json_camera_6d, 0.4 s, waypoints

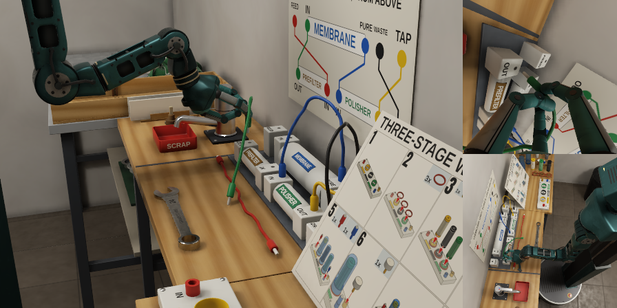R 33 -94 1452, 86 40 32, 48 -84 -25, 8, tips 0 18 127, 9 5 151, -8 4 150. Base. Camera 538, -3 -94 -34
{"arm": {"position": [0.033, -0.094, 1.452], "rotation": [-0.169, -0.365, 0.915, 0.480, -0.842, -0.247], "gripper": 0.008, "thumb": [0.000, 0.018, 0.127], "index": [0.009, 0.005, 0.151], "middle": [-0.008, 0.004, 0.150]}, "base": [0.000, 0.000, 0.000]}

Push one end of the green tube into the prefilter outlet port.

{"arm": {"position": [0.034, -0.085, 1.456], "rotation": [-0.184, -0.348, 0.919, 0.484, -0.846, -0.223], "gripper": 0.000, "thumb": [0.000, 0.018, 0.127], "index": [-0.005, -0.004, 0.142], "middle": [0.004, -0.003, 0.142]}, "base": [0.000, 0.000, 0.000]}
